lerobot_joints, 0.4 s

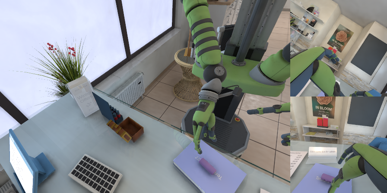R joints -17 40 8 102 63 -30 -39, 740 27 1059, 32 37 -88, 93 -29 22, 48, tips 15 -4 144, 15 85 144, 7 33 80. L joints -19 22 -22 132 -18 -62 61, 670 146 1182, 64 -73 -24, -76 -55 -36, 118, tips 15 27 141, 23 -110 144, 6 -110 144. Torso joints 511. Camera 1057 37 1554, -56 -47 -68, -57 81 -9
{"right_j1.pos": -16.7, "right_j2.pos": 40.4, "right_j3.pos": 8.3, "right_j4.pos": 101.6, "right_j5.pos": 62.6, "right_j6.pos": -30.2, "right_j7.pos": -39.0, "right_grip.pos": 41, "right_thumb_x.pos": 15.3, "right_thumb_y.pos": -3.8, "right_thumb_z.pos": 144.2, "right_index_x.pos": 14.9, "right_index_y.pos": 85.5, "right_index_z.pos": 143.9, "right_middle_x.pos": 6.6, "right_middle_y.pos": 33.2, "right_middle_z.pos": 80.0, "left_j1.pos": -18.7, "left_j2.pos": 22.1, "left_j3.pos": -21.8, "left_j4.pos": 131.7, "left_j5.pos": -18.3, "left_j6.pos": -62.3, "left_j7.pos": 61.1, "left_grip.pos": 100, "left_thumb_x.pos": 15.1, "left_thumb_y.pos": 27.5, "left_thumb_z.pos": 140.9, "left_index_x.pos": 23.2, "left_index_y.pos": -110.2, "left_index_z.pos": 143.8, "left_middle_x.pos": 6.1, "left_middle_y.pos": -110.3, "left_middle_z.pos": 143.7, "t1.pos": 511.3}

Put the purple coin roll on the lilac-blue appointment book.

{"right_j1.pos": -7.9, "right_j2.pos": 34.8, "right_j3.pos": 16.3, "right_j4.pos": 117.5, "right_j5.pos": 30.8, "right_j6.pos": -46.9, "right_j7.pos": -6.6, "right_grip.pos": 41, "right_thumb_x.pos": 15.0, "right_thumb_y.pos": -4.3, "right_thumb_z.pos": 143.9, "right_index_x.pos": 14.9, "right_index_y.pos": 85.7, "right_index_z.pos": 143.9, "right_middle_x.pos": 6.5, "right_middle_y.pos": 33.2, "right_middle_z.pos": 81.3, "left_j1.pos": -18.7, "left_j2.pos": 22.1, "left_j3.pos": -21.8, "left_j4.pos": 131.7, "left_j5.pos": -18.3, "left_j6.pos": -62.2, "left_j7.pos": 61.1, "left_grip.pos": 100, "left_thumb_x.pos": 15.1, "left_thumb_y.pos": 27.5, "left_thumb_z.pos": 140.9, "left_index_x.pos": 23.2, "left_index_y.pos": -110.2, "left_index_z.pos": 143.8, "left_middle_x.pos": 6.1, "left_middle_y.pos": -110.3, "left_middle_z.pos": 143.7, "t1.pos": 511.3}
